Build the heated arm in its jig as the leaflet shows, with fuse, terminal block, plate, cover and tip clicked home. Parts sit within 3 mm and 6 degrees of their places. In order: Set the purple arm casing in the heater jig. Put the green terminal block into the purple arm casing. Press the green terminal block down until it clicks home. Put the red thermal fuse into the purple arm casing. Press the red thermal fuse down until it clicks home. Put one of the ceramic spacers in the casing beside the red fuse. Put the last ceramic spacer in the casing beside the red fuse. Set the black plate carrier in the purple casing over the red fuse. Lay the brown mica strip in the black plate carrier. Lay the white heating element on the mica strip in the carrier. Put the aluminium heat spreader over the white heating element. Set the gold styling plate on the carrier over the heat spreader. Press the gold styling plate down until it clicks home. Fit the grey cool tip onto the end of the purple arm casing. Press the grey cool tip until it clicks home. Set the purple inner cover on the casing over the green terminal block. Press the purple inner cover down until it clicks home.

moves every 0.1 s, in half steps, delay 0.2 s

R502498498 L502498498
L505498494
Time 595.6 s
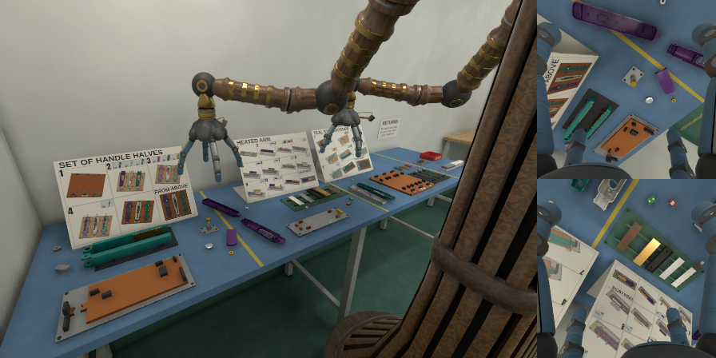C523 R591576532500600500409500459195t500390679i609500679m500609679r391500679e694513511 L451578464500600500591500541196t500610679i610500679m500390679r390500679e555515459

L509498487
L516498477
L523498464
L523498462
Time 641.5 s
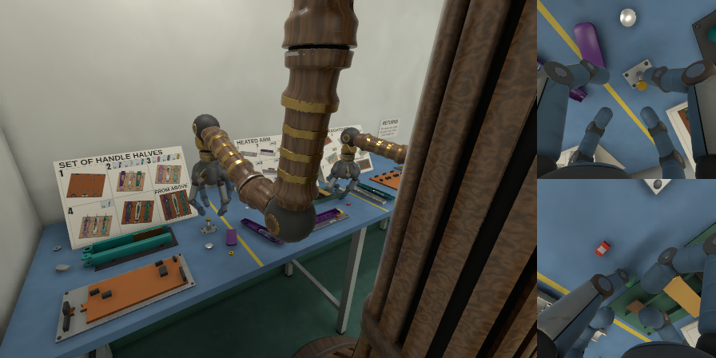C523 R592629508500600500447500585014t500500678i535500632m500534632r466500632e661562430 L456608441501600500428500430066t500543679i543500679m500457679r458501679e516569363

R506504502
R508500499
R508502499t500499501
R508502497
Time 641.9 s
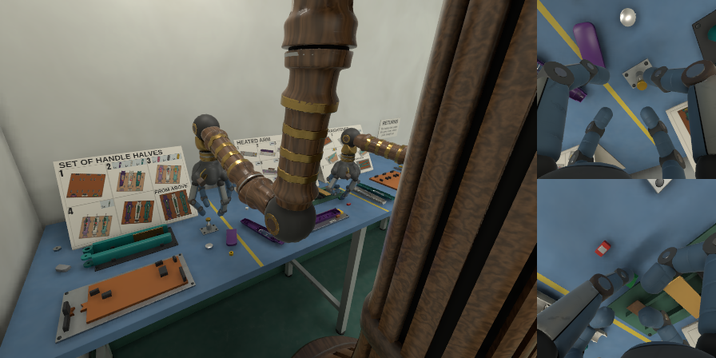C523 R593629508500600500447500585015t500499679i535500632m500534632r466500632e662562430 L456608441501600500428500430066t500543679i543500679m500457679r458501679e516569363

R508500497t500501500
R508498497t500501499
R508496495t500501499
R508496495
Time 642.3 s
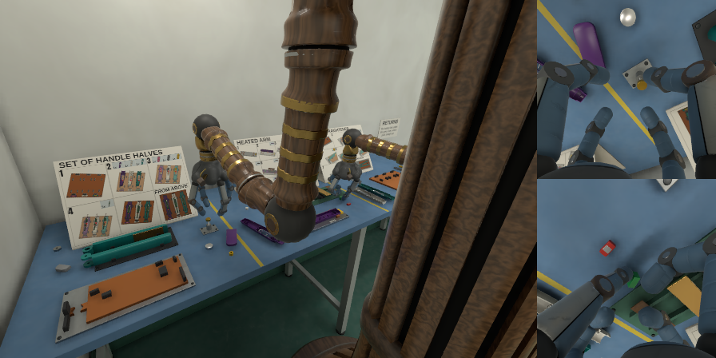C523 R595630508500600500447500585015t500499679i535500632m500534632r466500632e663562429 L456608441501600500428500430066t500543679i543500679m500457679r458501679e516569363

R510494495
R510490495
R504484498
R496480502
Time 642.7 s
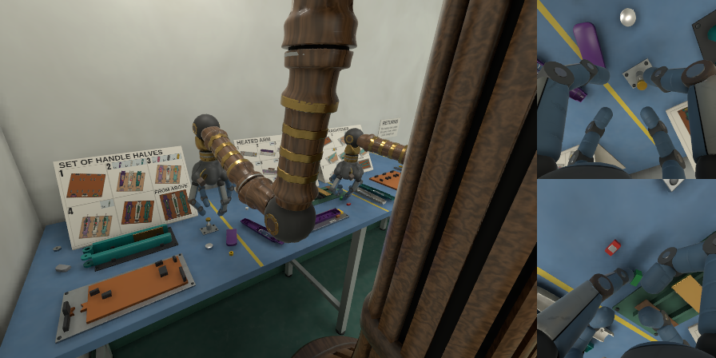C523 R596629507500600500447500585015t500500679i535500632m500534632r466500632e665561429 L456608441501600500428500430066t500543679i543500679m500457679r458501679e516569363

R487476507
R483474509
R483478509
R487484509
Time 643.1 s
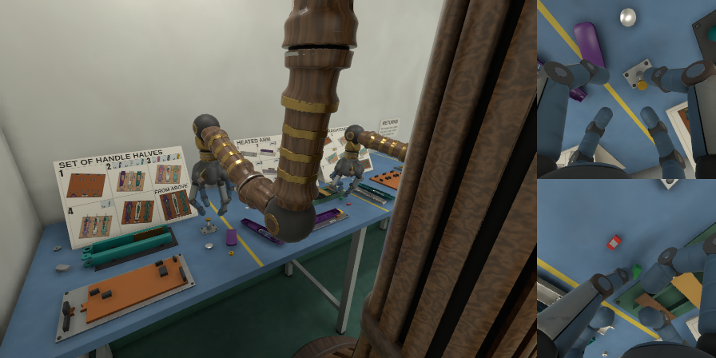C523 R595624509500600500447500585015t500500679i535500632m500534632r466500632e663561431 L456608441501600500428500430066t500543679i543500679m500457679r458501679e516569363

R494490504
hold
hold
hold
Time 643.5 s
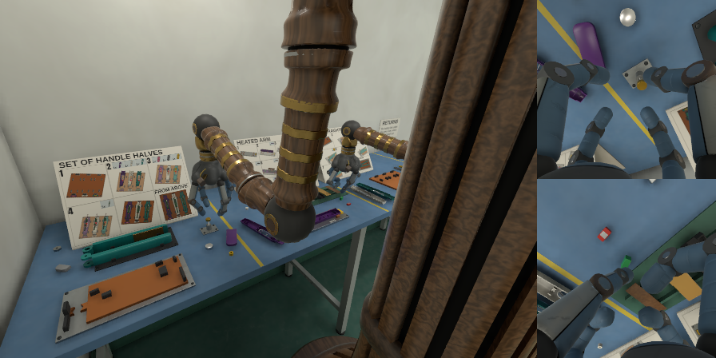C523 R592622511500600500447500585015t500500679i535500632m500534632r466500632e661561433 L456608441501600500428500430066t500543679i543500679m500457679r458501679e516569362

hold
R500504498500492500500
R502510498500478500500
R504516496500460500500
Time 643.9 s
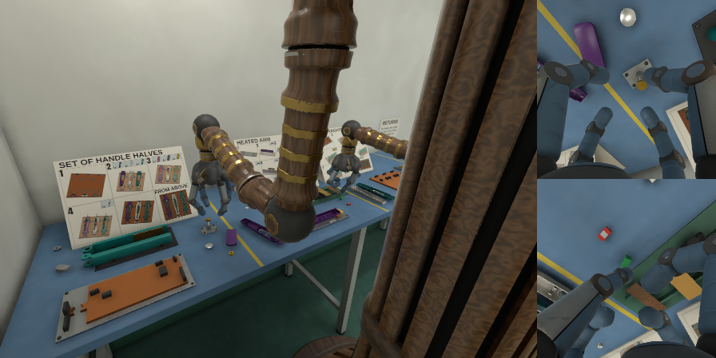C523 R592622511500600500445500584015t500500679i535500632m500534632r466500632e662561433 L456608441501600500428500430066t500543679i543500679m500457679r458501679e516569362

R506518496500450500500
R504518496500464500500
R502516498
R500512498
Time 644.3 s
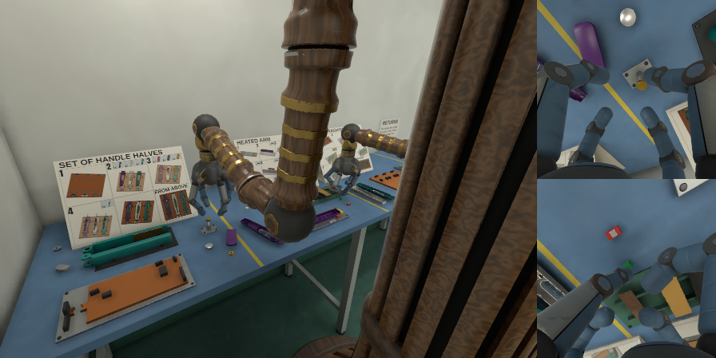C523 R593626510501600500423501564015t500500679i535500632m500534632r466500632e668558438 L456608441501600500428500430066t500543679i543500679m500457679r458501679e516569362

R500506498
R500506498
R500506496500500502500
R502506496t500498502
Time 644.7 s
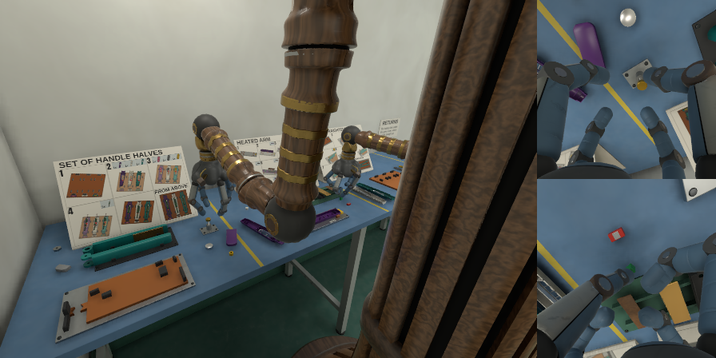C523 R593627510501600500423501563013t500502677i535500632m500534632r466500632e668558438 L456608441501600500428500430066t500543679i543500679m500457679r458501679e516569363

R504506494t500497502
R504506494t500495503
R505506494t500496502
R505504492t500494503
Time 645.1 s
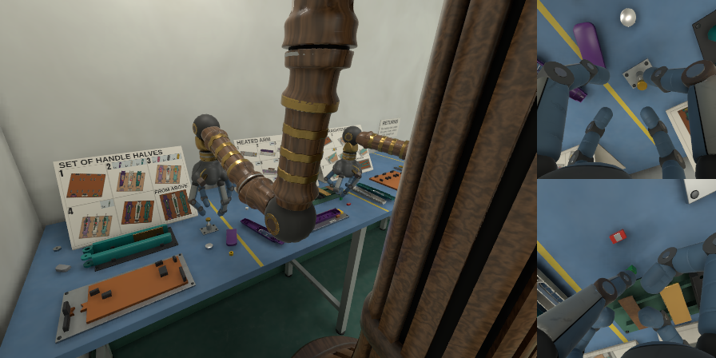C523 R594628509500600500423500563010t500505676i535500632m500534632r466500632e669558437 L456608441501600500428500430066t500543679i543500679m500457679r458501679e516569363

R505506492
R505506492t500492504
R505506494t500493504
R505504494
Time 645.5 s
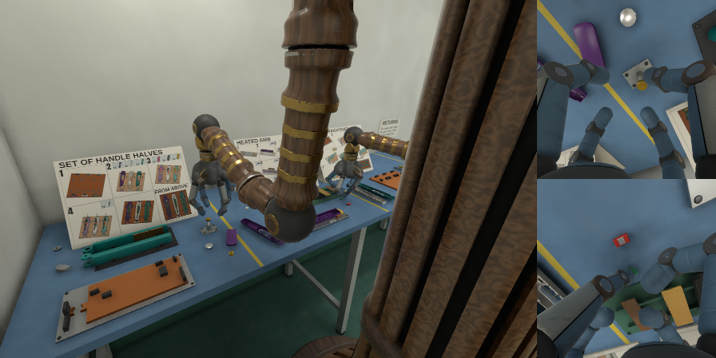C523 R595628508500600500423500563014t500500678i535500632m500534632r466500632e670558435 L456608441501600500428500430066t500543679i543500679m500457679r458501679e516569363

R505502494
R505500494t500502499
R507496491t500504498
R507494491t500504497
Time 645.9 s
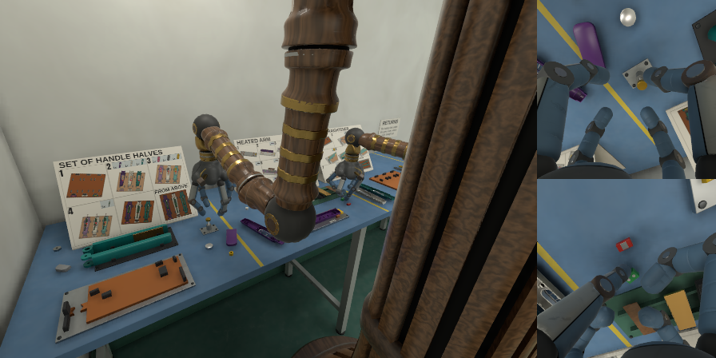C523 R596629507500600500423500563019t500495681i535500632m500534632r466500632e671558434 L456608441501600500428500430066t500543679i543500679m500457679r458501679e516569363

R507492493t500503498
R502486498
R496480502
R489474507e483504509
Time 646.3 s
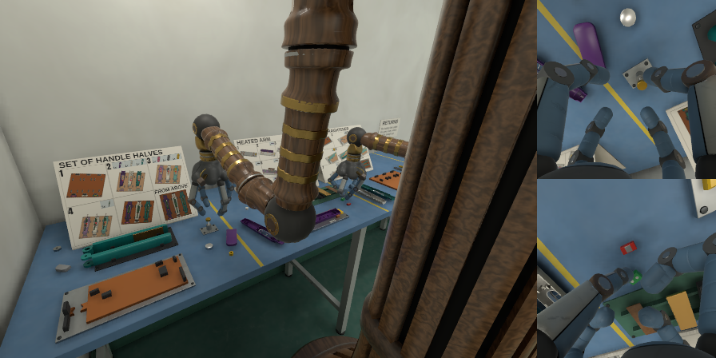C523 R597627506500600500423500563015t500500679i535500632m500534632r466500632e672557434 L456608441501600500428500430066t500543679i543500679m500457679r458501679e516569363

R485468509
R485470509
R485478507
R490488503
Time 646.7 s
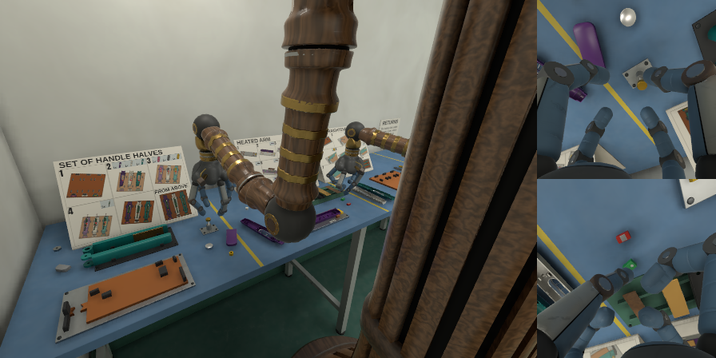C523 R595621509500600500423500563015t500500679i535500632m500534632r466500632e669558436 L456608441501600500428500430066t500543679i543500679m500457679r458501679e516569363

hold
hold
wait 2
R496506500
R488516503
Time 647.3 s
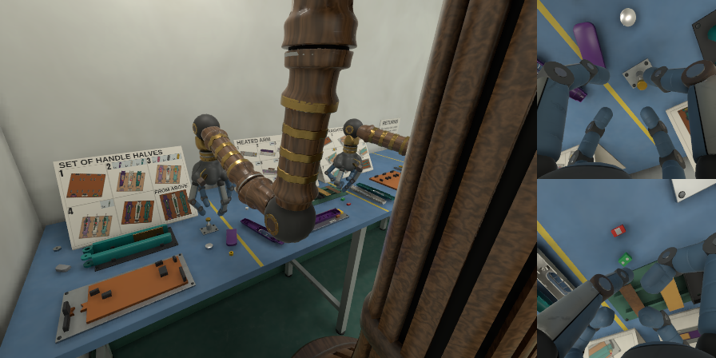C523 R594620509500600500423500563015t500500679i535500632m500534632r466500632e668558437 L456608441501600500428500430066t500543679i543500679m500457679r458501679e516569362

R480524506
R477528508
R484530505
R494528500
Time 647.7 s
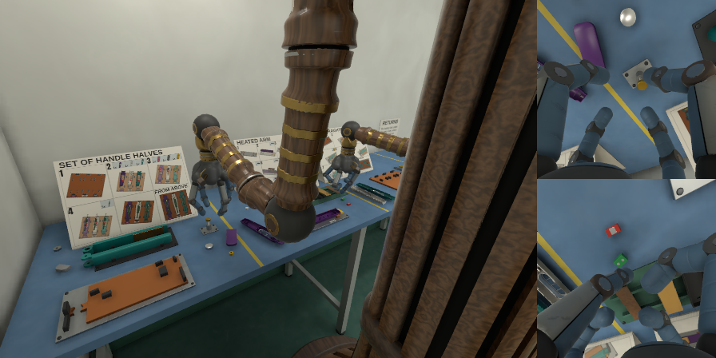C523 R590625511500600499423500563015t500500679i535500632m500534632r466500632e665558439 L456608441501600500428500430066t500543679i543500679m500457679r458501679e516569362

R502520498
R502512498
R504506496
R505500494500498500500
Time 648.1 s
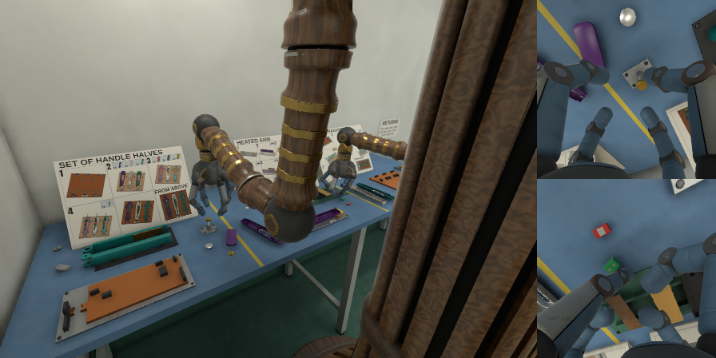C523 R589630511500600500423500563015t500500679i535500632m500534632r466500632e664559439 L456608441501600500428500430066t500543679i543500679m500457679r458501679e516569362

R505498492500486500500
R505498490500474500500
R505498490500468500500
R505498492500466500500
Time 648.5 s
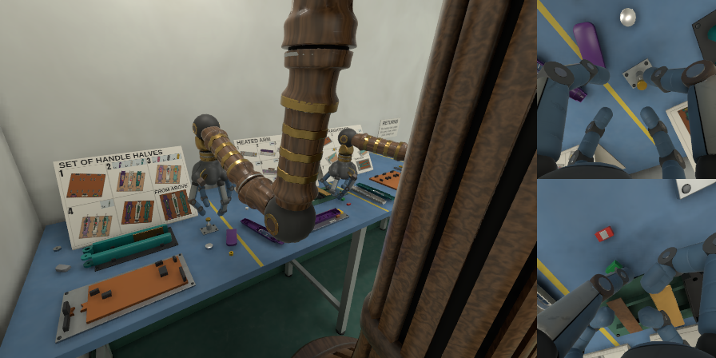C523 R590630510500600500418500558015t500500679i535500632m500534632r466500632e667557439 L456608441501600500428500430066t500543679i543500679m500457679r458501679e516569362

R505498492500466500500
R505498490500466500500
R507498489500466500500
R507498491500468500500
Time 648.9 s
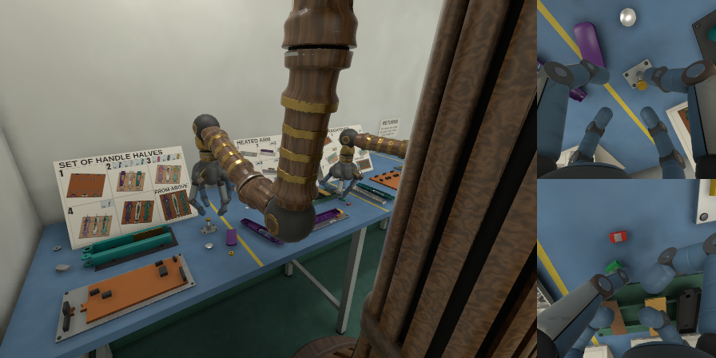C523 R591630509500600500406500535015t500500679i535500632m500534632r466500632e672554443 L456608441501600500428500430066t500543679i543500679m500457679r458501679e516569362

R507498491500468500500
R509498493500468500500
R507498493498466502500
R507498493498468502500
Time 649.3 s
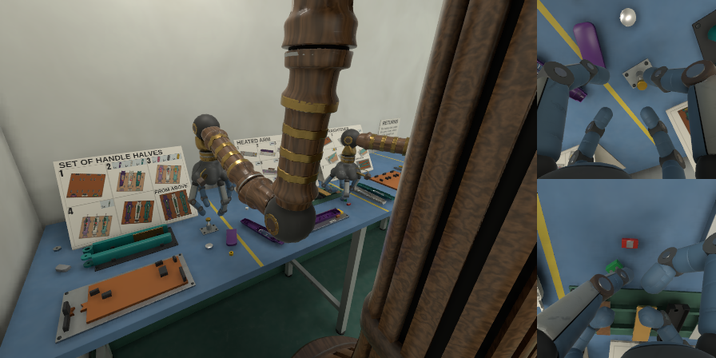C523 R593630507501600501400500507015t500500679i535500632m500534632r466500632e678550447 L456608441501600500428500430066t500543679i543500679m500457679r458501679e516569362

R502496494500482500500
R498494496
R498490498
R500484500500500500500
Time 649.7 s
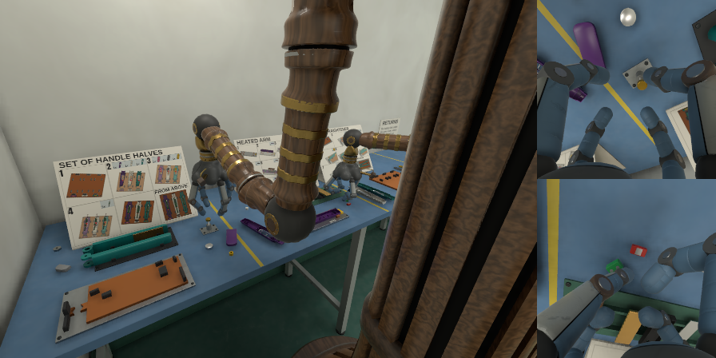C523 R593630506500600500400500491015t500500679i535500632m500534632r466500632e680547450 L456608441501600500428500430066t500543679i543500679m500457679r458501679e516569362

R502476502
R506466504
R515456507
R519454509
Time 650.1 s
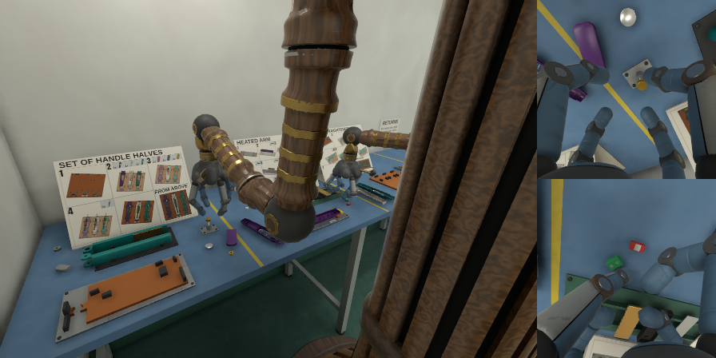C523 R594625507500600500400500491015t500500679i535500632m500534632r466500632e681546450 L456608441501600500428500430066t500543679i543500679m500457679r458501679e516569362

R515462507
R508474503
R504486500
hold
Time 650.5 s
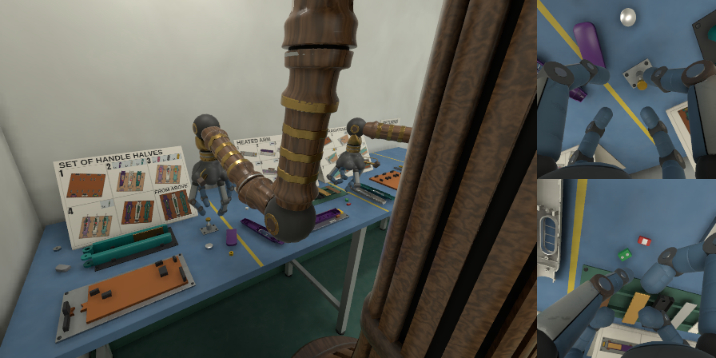C523 R597617508500600500400500492015t500500679i535500632m500534632r466500632e685543452 L456608441501600500428500430066t500543679i543500679m500457679r458501679e516569362

hold
hold
R500488498
R500476498
R498470498
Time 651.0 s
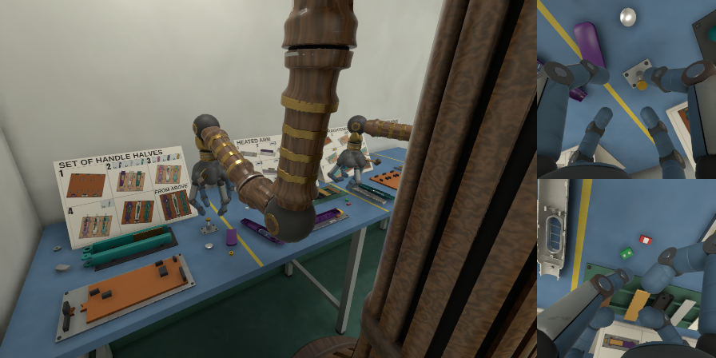C523 R597615509500600500400500492015t500500679i535500632m500534632r466500632e685543452 L456608441501600500428500430066t500543679i543500679m500457679r458501679e516569362

R498472498
R500484498
hold
hold
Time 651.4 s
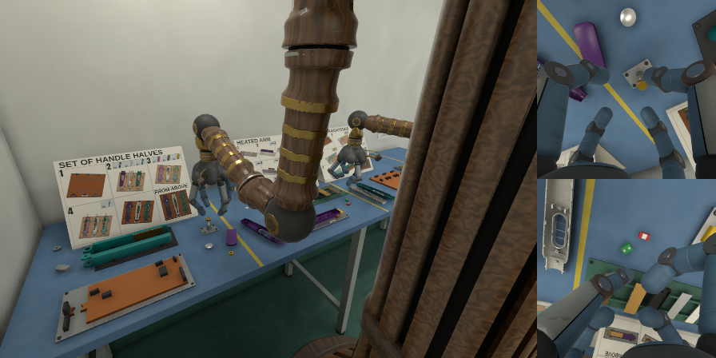C523 R597610509500600500400500492015t500500679i535500632m500534632r466500632e685542453 L456608441501600500428500430066t500543679i543500679m500457679r458501679e516569362

Rt500494503i502500506m500501505r498500506
R500498498t500474509i520500529m500511525r480500530
Rt500434512i563500543m500540544r439500544
Rt500411501i593500525m500559539r402500522
Rt500425492i587500496m500557520
